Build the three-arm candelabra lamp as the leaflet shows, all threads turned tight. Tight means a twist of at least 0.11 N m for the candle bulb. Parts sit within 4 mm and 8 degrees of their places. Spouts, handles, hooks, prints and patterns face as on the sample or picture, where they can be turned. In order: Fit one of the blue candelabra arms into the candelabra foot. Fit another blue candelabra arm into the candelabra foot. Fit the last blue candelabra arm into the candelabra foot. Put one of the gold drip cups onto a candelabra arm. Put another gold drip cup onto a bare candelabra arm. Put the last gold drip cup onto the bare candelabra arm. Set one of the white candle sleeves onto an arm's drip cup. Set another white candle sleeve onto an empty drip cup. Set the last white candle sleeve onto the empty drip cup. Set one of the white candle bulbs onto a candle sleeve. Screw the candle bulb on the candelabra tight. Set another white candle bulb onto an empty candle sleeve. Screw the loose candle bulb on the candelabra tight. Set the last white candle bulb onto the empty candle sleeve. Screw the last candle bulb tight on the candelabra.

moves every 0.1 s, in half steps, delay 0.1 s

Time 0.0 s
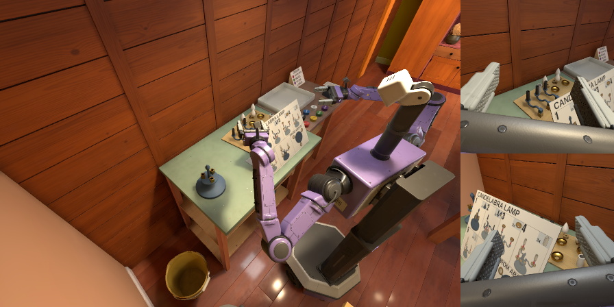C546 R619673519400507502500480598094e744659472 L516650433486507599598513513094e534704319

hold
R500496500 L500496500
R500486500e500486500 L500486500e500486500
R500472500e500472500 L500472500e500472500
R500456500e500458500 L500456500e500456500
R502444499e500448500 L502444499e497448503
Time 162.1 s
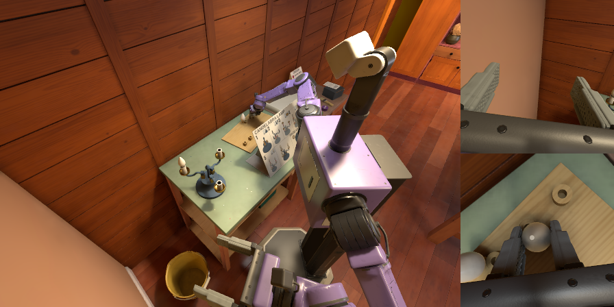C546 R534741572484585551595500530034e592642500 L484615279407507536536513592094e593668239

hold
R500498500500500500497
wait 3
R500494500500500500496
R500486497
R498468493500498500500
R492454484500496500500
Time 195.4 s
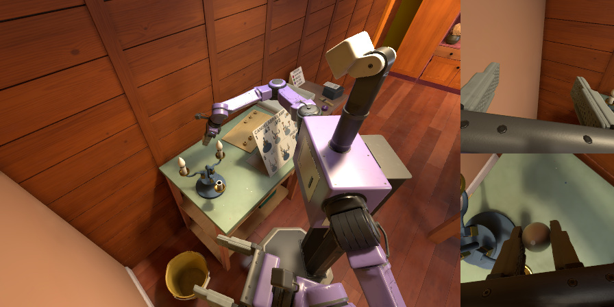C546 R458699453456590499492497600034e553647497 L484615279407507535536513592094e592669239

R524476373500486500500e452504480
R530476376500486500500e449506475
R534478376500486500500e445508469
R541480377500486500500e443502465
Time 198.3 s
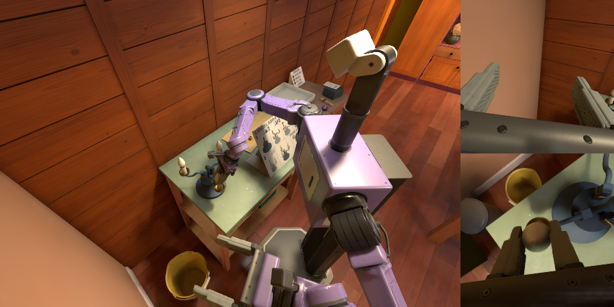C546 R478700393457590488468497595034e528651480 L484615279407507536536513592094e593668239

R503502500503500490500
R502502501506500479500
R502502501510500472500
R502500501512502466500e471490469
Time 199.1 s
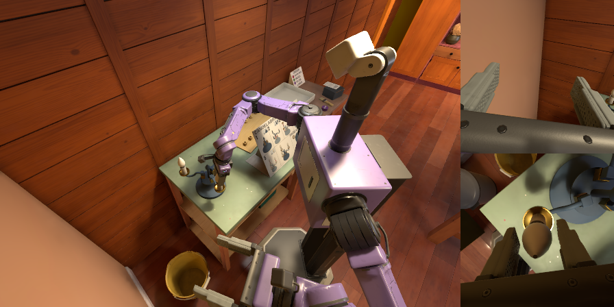C546 R479701393487599498467497595050e519647470 L484615278407507535536513592094e593669239

R503498502508494481500
R502500501506454489500
R500500500504410495500
R500500500502380497500
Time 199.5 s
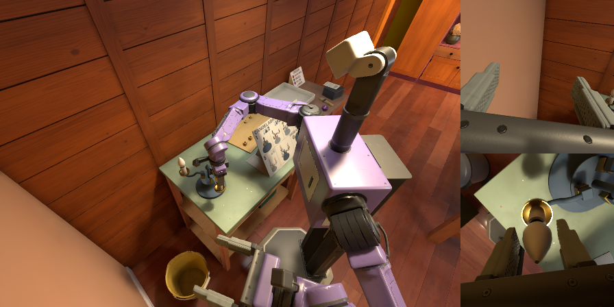C546 R479701393499600502453497588050e517644467 L484615279407507535536513592094e593669239

R500500500502370497500e500478500
R500500500502368497500
R500500500502368497500
R500498500502368497500
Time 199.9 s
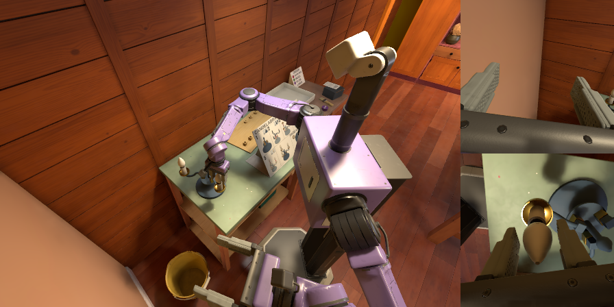C546 R479701393499600503404498527050e517640467 L484615278407507535536513592094e592669239

R500498500501368496500
R500498500501368496500
R500500500502368497500e500486497
R500500500501368498500
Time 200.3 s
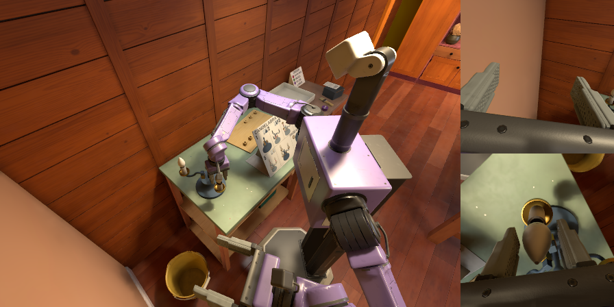C546 R479700393499600502415500447050e517635466 L484615278407507536536513592094e592669239

R502500501502368497500
R502500501502368497500
R500500500502376497500
R500500500501414498500
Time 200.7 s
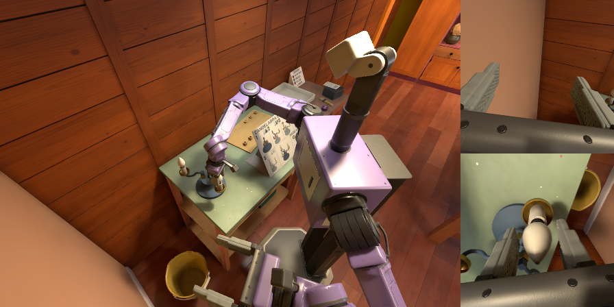C546 R479701393498600503482502402050e518632466 L484615279407507536536513592094e593669239

hold
R500500500500488500500
hold
hold
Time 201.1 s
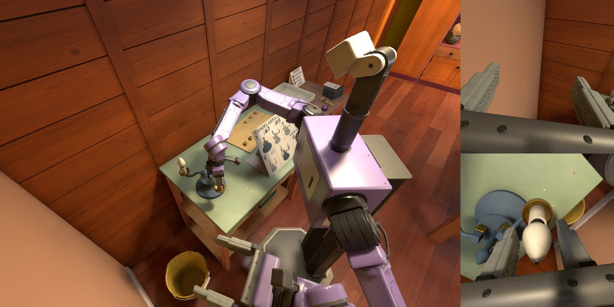C546 R479701393498600502510503401050e518631466 L484615279407507536536513592094e593669239

R500500500499548502481
R500500500499594502500
R500500500498624503500e498526503
R500500500498630503500
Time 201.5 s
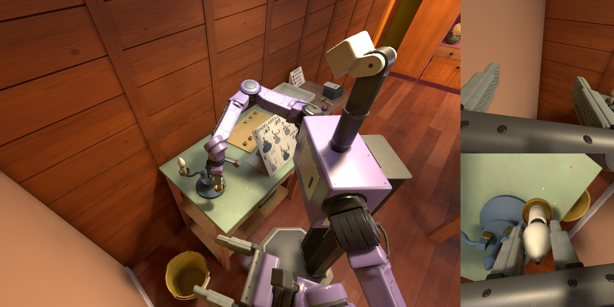C546 R479701393498600502475502403034e518633466 L484615278407507536536513592094e593669239

R502500501498632503500
R502500501496632502500
R502500501496632502500
R500500500498632503500
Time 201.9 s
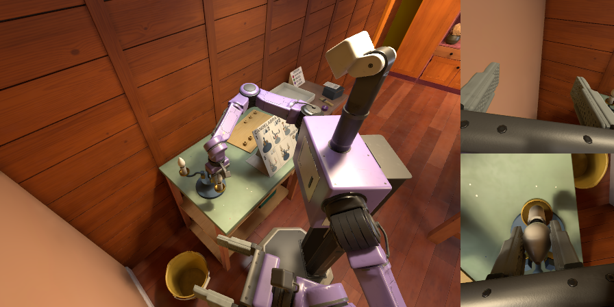C546 R479701393498600502412499453034e518637467 L484615279407507536536513592094e593669239

R500500500498632503500e499528502
R500500500498632503500
R500500500498632503500
R500500500498632503500
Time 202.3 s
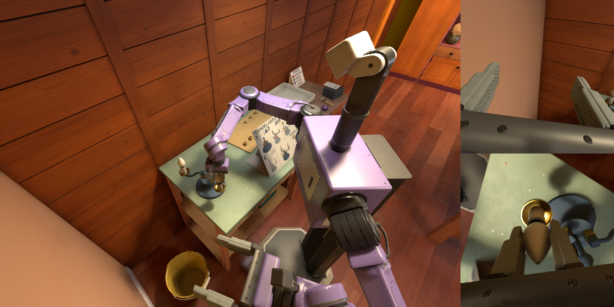C546 R479701393498600502406497533034e517641467 L484615279407507536536513592094e593669239

R502502501498632503500
R502500501498632503500e502532501
R500500500498632503500
R500500500495634503500
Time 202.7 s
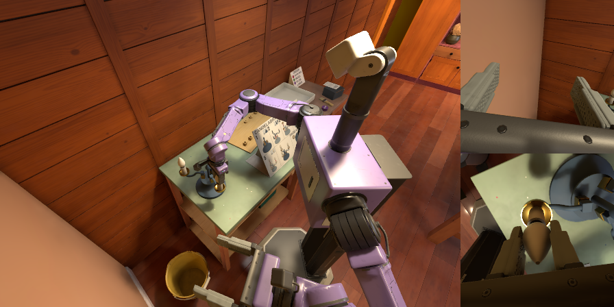C546 R479701394498600503461496592034e517646467 L484615278407507536536513592094e593669239

R500502500495632503500
R503502500498632503500
R501502498498632503500
R500500500498632503500e501534493
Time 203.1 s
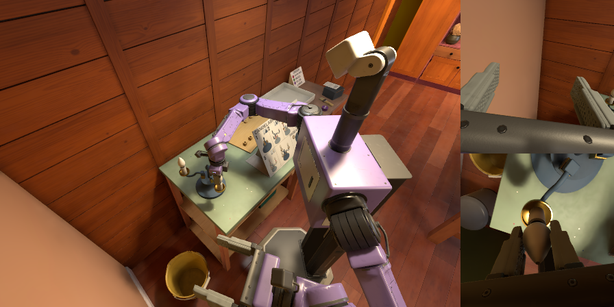C546 R479701394498600503542498591034e518651467 L484615279407507536536513592094e593669239

R500500500496632502500
R500500500496632502500
R500500500498632503500
R500500500498632503500
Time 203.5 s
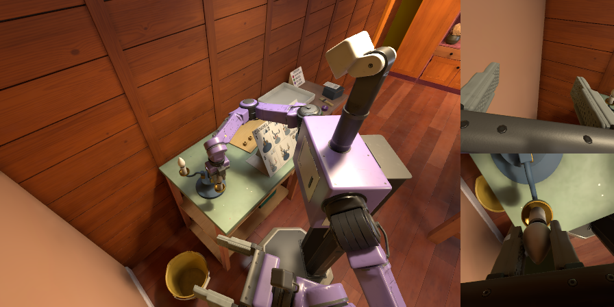C546 R479701394498600503598501521034e518658466 L484615279407507536536513592094e593669239

R501502498498632503500
R501502498498632503500
R500500500498632503500e506542487
R500500500498624503500
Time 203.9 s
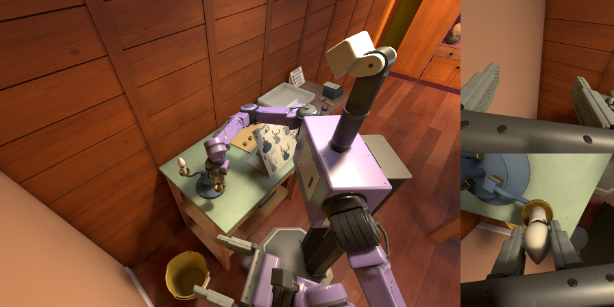C546 R479701394498600503587503450034e519664464 L484615279407507536536513592094e593669239

R500500500498586503500
R500500500499542502500
hold
hold
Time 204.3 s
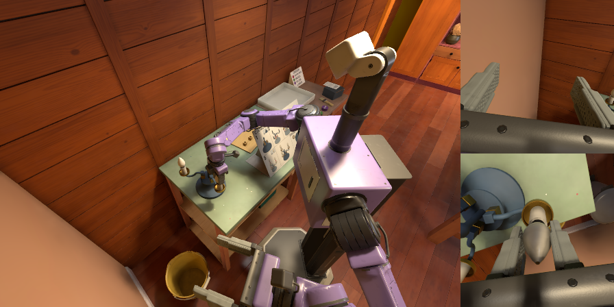C546 R479701394498600502553503415034e520668463 L484615279407507536536513592094e592669239

hold
R500500500503454500510
R500500500503408500500
R500500500502376497500
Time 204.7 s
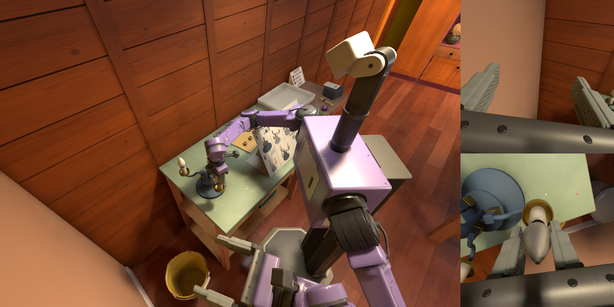C546 R479701393498600503565503424044e519666464 L484615279407507536536513592094e592669239

R500500500502368497500
R500500500502368497500
R499498502502368497500
R500498503502368497500
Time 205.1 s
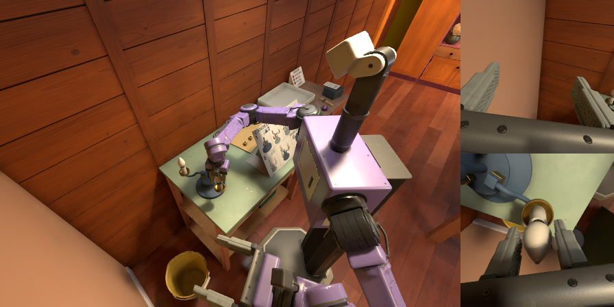C546 R479701393498600503600502507044e518659466 L484615279407507536536513592094e592669239

R500498500502368497500
R501500498502368497500
R500500500502368497500e499476504
R499500502502370497500
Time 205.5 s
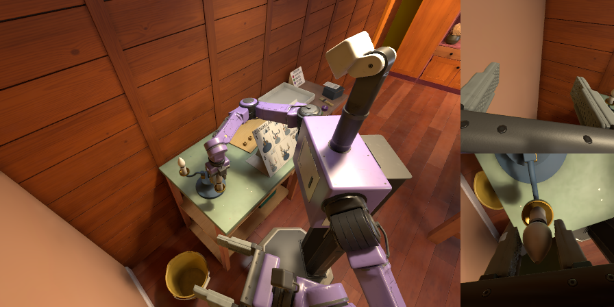C546 R479701393498600503570500571044e518652467 L484615279407507535536513592094e592669239

R500500500502370497500
R500500500502368497500
R500500500502368497500
R500500500502368497500
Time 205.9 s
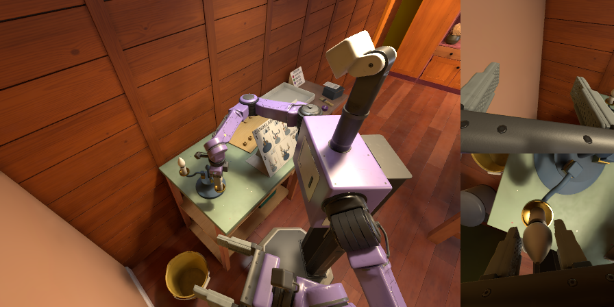C546 R479701393498600503495497600044e518647467 L484615279407507536536513592094e593669239

R500498500502368497500
R500498500502368497500e500476500
R500500500502376497500
R502500501501414498500
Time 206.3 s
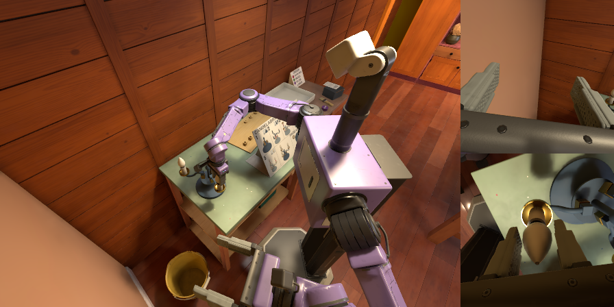C546 R479701393498600502423497564044e517642467 L484615279407507536536513592094e593669239

hold
hold
R500500500500498500500
hold
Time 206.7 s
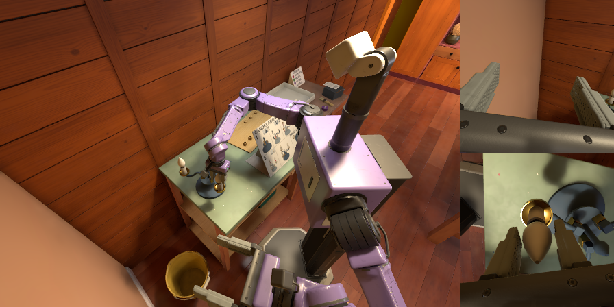C546 R479701394497600502408497540044e518641468 L484615279407507536536513592094e592669239

hold
R500500500498546499487
R500500500497594500500
R500500500496626502500e502530501 Le500498500
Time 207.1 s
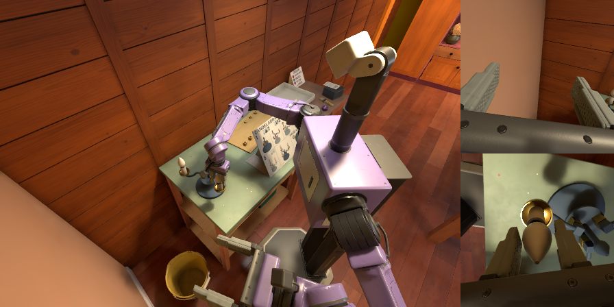C546 R479701393498600502415497553034e518642468 L484615278407507536536513592094e593669239

R500502500496630502500
R500502500496632502500
R501502498496632502500
R501502498496632502500
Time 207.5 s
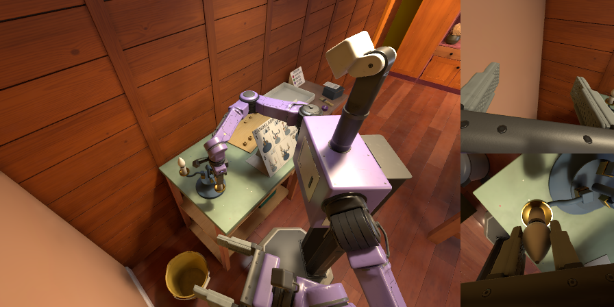C546 R479701394497600502481498598034e518647468 L484615279407507536536513592094e593668239

R501502498495632503500e504538501
R500502500495632503500
R500502500495632503500
R500502500495632503500
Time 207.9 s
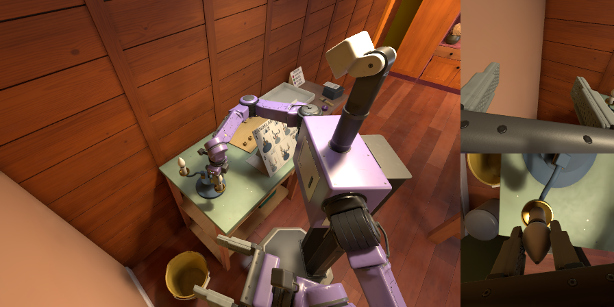C546 R479701394497600502559500580034e518653467 L484615279407507536536513592094e593668239

R500502500496632502500
R498500499496632502500
R498500499496632502500e505540491
R500502500495632503500
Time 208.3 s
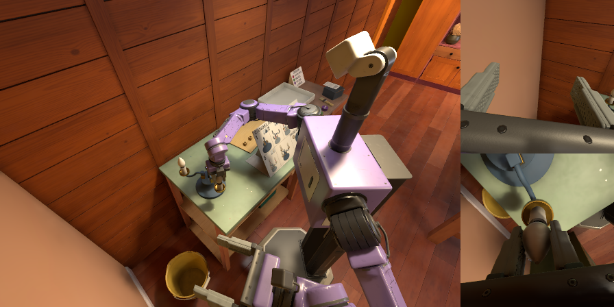C546 R479701393497600502599503510034e519659466 L484615279407507536536513592094e593668239

R500502500496632505500
R500500500498632503500
R499500502498624503500
R499500502496586502500
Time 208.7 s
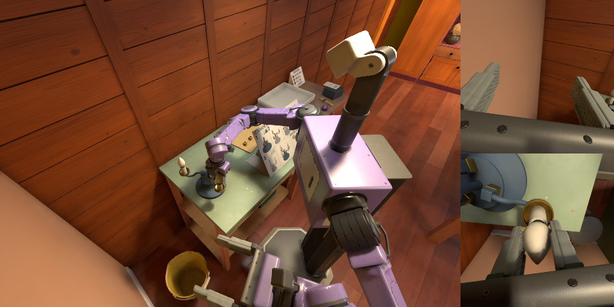C546 R479701393497600502575504434034e520666464 L484615279407507536536513592094e593668239

R500500500499542502500
hold
hold
hold
